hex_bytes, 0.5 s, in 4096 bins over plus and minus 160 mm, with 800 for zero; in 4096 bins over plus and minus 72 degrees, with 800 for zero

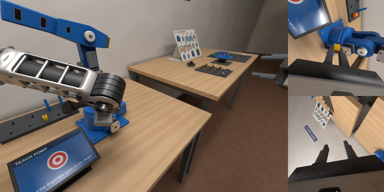R 399 130 424, -21 22 95, -38 88 -29, 48. L -151 279 357, -37 74 57, -6 -63 78, 17. Base. Head 15 30. Camera 434, 0 50 87, 100 0 0

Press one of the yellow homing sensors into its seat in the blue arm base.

80080080080080080090C3B18579657BB8E4BE6EDA800800800800800
